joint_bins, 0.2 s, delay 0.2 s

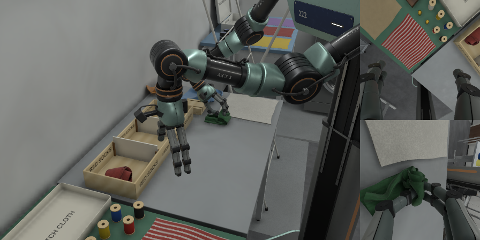R joints -7 38 51 62 -98 -165, 165 -452 49, -49 52 -71, -49 51 71, 6, tips 0 -13 146, 12 11 147, -12 9 147. L joints 44 -17 64 -13 -109 98, 612 96 312, 0 0 -100, 0 -100 0, 126, tips 0 75 145, 12 -74 147, -12 -74 147. Torso joints 940. Base. Camera 850 755 800, -32 -81 -50, -93 38 -1

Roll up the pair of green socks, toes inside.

121 130 139 130 135 132 18 128 127 128 128 130 128 128 130 128 128 128 128 128 128 128 255 128 128 128 128 128 128 128 128 128 128 128 128 128
